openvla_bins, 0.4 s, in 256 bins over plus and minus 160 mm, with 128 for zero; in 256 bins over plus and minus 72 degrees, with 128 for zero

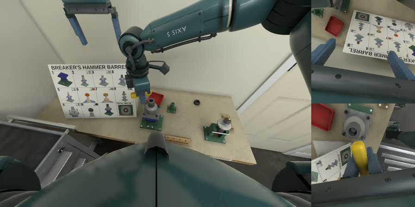R -53 -20 430, 1 64 77, 28 74 -62, 17. L -182 -213 358, 0 64 77, -100 0 0, 110. Base. Head 0 50. Camera 544, 0 -64 -77

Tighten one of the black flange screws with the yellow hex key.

127 127 127 128 96 89 1 128 128 128 128 128 128 255 128 128 128 128 128
